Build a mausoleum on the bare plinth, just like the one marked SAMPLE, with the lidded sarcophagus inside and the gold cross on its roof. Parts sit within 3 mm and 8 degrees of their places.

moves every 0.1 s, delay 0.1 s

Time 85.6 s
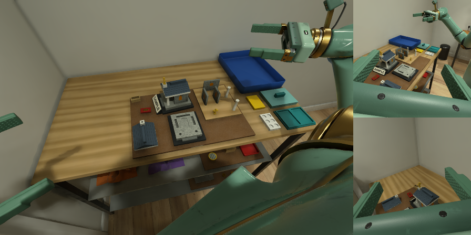C551 R550550357405507529529490595110e607590282 L450551275572511568566520427110e429611213 E465551

hold
R500497499 L500497500
R500491499e503490498 L500491499e498492497
R501484499e506480496 L501484499e502483496
R501478498e506475497 L501479498e504478499
R501474499e506474500 L501474498e501476503
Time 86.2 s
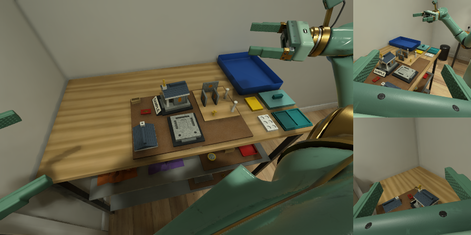C551 R549549358405507529529490595110e607590283 L449550276572511568566520427110e427612214 E465551

R500475500e505475500 L500475500e500476503
R499479500e503478499 L499480501e504479501
R500479500e503478499 L500479500e504479501
R501480500e503478498 L500480499e505479500
R500480500e503478498 L500480500e505479500
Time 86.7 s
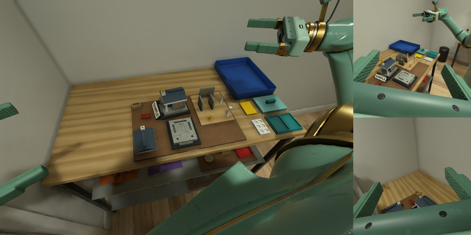C551 R547548361405507529529490595110e608588286 L447549278572511568566520427110e427611218 E465551

R499480500e503478499 L500480500e504479500
R500480500e503478498 L500481500e504479500
R500484500e502479497 L500484500e507481498
R500490500e501484496 L500489500e509485497
Re501492497
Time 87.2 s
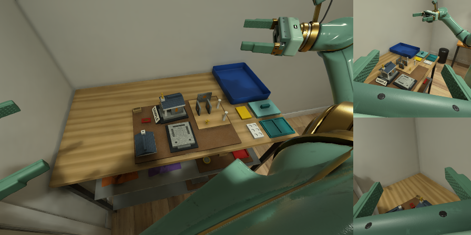C551 R546550363405507529528490595110e608587287 L445550281572511568566520427110e428611220 E465551

hold
hold
L499499500
hold
B500499499
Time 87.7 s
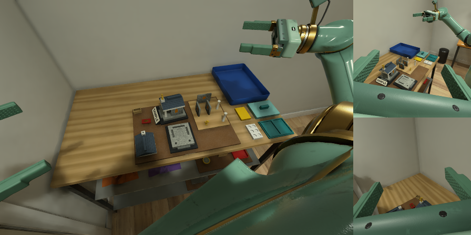C551 R546550363405507529529490595110e608586286 L445551281572511568566520427110e429610220 E465551

B501496493
B502491483
B503485472
B503480462
B504475453
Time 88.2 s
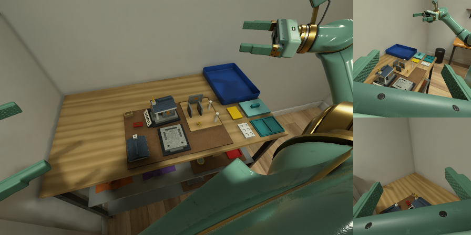C551 R546550363405507529529490595110e606586287 L445551281572511568566520428110e429610218 E465551

R501500500 B505470444
B505466437
B505463432
R501499499 B506460426
B506459424
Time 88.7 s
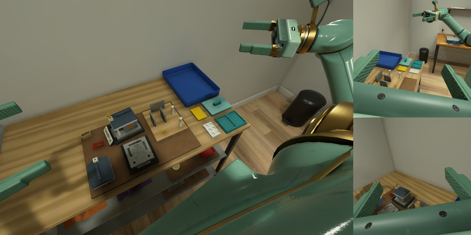C551 R546550363405507529529490595110e605586288 L445551281572511568566520427110e428610216 E465551

B506457422
B506458423
B505460426
B505461428
B505465435
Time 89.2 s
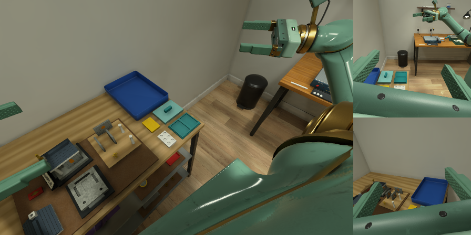C551 R546550363405507529529490595110e604586288 L445551281572511568566520427110e428610216 E465551

B505468441
B505472448
B504477457
B503481466
B502488477
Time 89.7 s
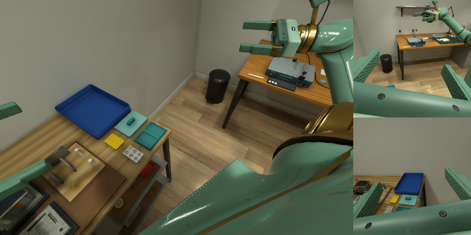C551 R546551363405507529529490595110e606586287 L445551281572511568566520427110e428610218 E465551

B501494488
hold
hold
hold
hold
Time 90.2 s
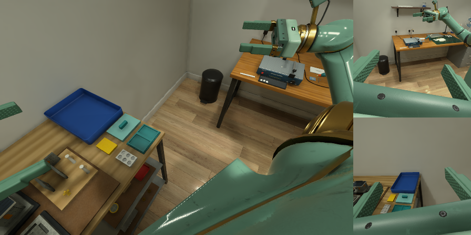C551 R546550363405507529529490595110e608586287 L445551281572511568566520427110e429610220 E465551

E502500
E514501
E539502
E570503
E601505
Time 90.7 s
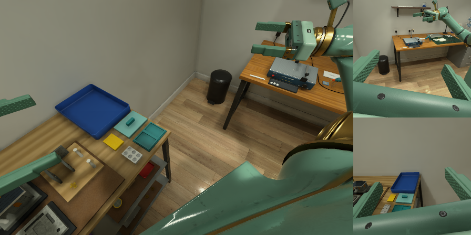C551 R558550358408507538538490592110e613586276 L450551286578511561559520422110e429610227 E470551

E626506
E644507
E653508
E651508
E640507
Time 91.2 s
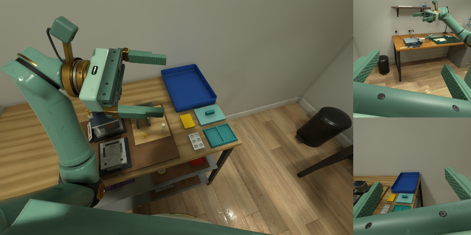C553 R630550288457507590589490544110e616585190 L501550305599511494492520402110e445609275 E512553

E621506
E595505
E561503
hold
hold
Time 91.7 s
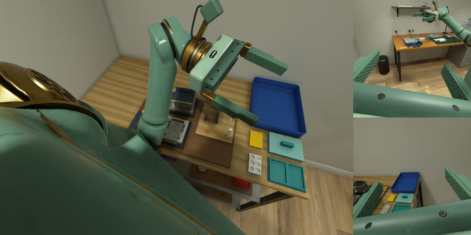C555 R641549210511507599599490490110e578584135 L542550294581511442441520422110e478609298 E544555

hold
hold
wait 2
L500500501499500501500
L503503506495498504500
L506506512490495508500
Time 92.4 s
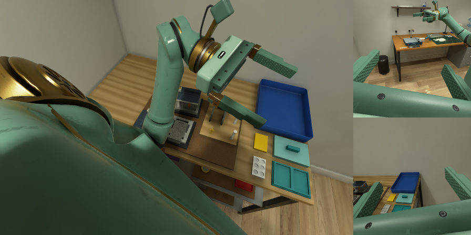C555 R641549207513507599599490487110e575584133 L543550293579511440439519423110e480609299 E546555

L509509520484492514500
L512512526478489519500e495499506
L513514530475487520500e495499505
L513515533473485521493e493499508
L511516534472484521500e492498510
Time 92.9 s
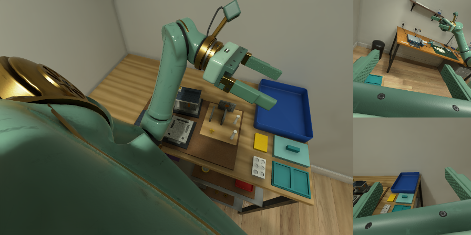C555 R641549207513507599599490487110e575584133 L549555305585515449454476415110e477608301 E546555

L509516535472484520489e492498510
L507516536472483519500e493497511
L506516535472482518495e493497511
L504516535473482517500e492496511
L502516536473481517495e492495512
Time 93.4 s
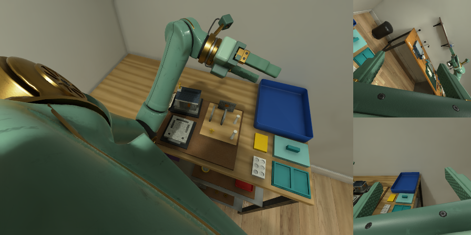C555 R641549207513507599599490487110e575584133 L554564324591525467498423437093e473607307 E546555

L499517537472479516500e492495511
L497518537473479515494e492496511
L495517536473478514500e492495511
L493517536473477513495e492494511
L490519537474476513500e491494510
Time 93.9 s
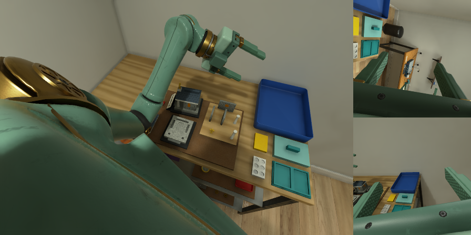C555 R641549207513507599599490487110e575584133 L553573345591538485538408492082e468604314 E546555

L487520536475475512495e491495509
L484520535475474511500e491496508
L481520535475473510494e491495508
L478521535476472509500e490495507
L475522534477471509500e490496506
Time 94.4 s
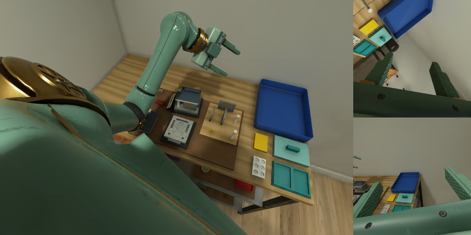C555 R641549207513507599599490487110e575584133 L546584365584554505543429556066e463601319 E546555

L473523532479471508500e491497505
L470524533480469507500e491498504
L467525532480468506500e491499502
L464526530482468506503e492499500
L460528529483467505500e492501498
